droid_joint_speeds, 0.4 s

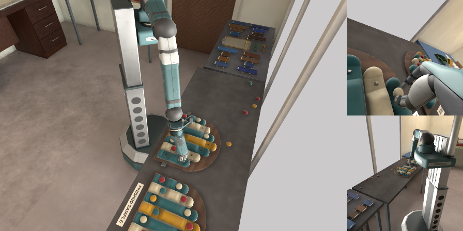R joints 93 81 72 -10 0, 36 -648 54, 0 0 -100, -6 -100 0, 12, tips 15 27 124, 15 65 126, 7 43 74. Torso joints 864. Base. Camera -189 -1177 997, 21 64 -74, 96 -29 2

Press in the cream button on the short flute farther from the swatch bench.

[0.00, -0.01, 0.01, 0.00, 0.00, 0.96, 0.000, 0.007, 0.000, 0.000, -0.002, 0.000, -0.002, 0.000, -0.001, 0.000, 0.000, 0.000, 0.000]
